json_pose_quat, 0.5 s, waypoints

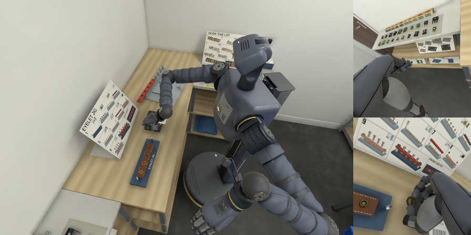R 498 -116 103, -1 0 -100, 83 -56 -1, 9, tips 18 29 107, 18 63 108, 7 43 68, -10 41 61, -22 40 55. L 328 442 316, 0 0 -100, -97 -26 0, 96, tips 15 12 123, 21 -106 124, 4 -106 125, -13 -107 122, -28 -104 102. Base. Camera 475 560 990, -13 -64 -76, -98 17 2
{"right": {"position": [0.498, -0.116, 0.103], "rotation": [0.002, -0.882, -0.471, 0.003], "gripper": 0.009, "thumb": [0.018, 0.029, 0.107], "index": [0.018, 0.063, 0.108], "middle": [0.007, 0.043, 0.068], "ring": [-0.010, 0.041, 0.061], "little": [-0.022, 0.040, 0.055]}, "left": {"position": [0.328, 0.442, 0.316], "rotation": [0.000, -0.793, 0.610, 0.001], "gripper": 0.096, "thumb": [0.015, 0.012, 0.123], "index": [0.021, -0.106, 0.124], "middle": [0.004, -0.106, 0.125], "ring": [-0.013, -0.107, 0.122], "little": [-0.028, -0.104, 0.102]}, "base": [0.000, 0.000, 0.000]}

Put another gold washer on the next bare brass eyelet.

{"right": {"position": [0.532, 0.005, 0.085], "rotation": [0.004, -0.844, -0.536, -0.001], "gripper": 0.006, "thumb": [0.017, 0.030, 0.106], "index": [0.018, 0.060, 0.107], "middle": [0.007, 0.043, 0.069], "little": [-0.021, 0.040, 0.054]}, "left": {"position": [0.327, 0.442, 0.316]}}
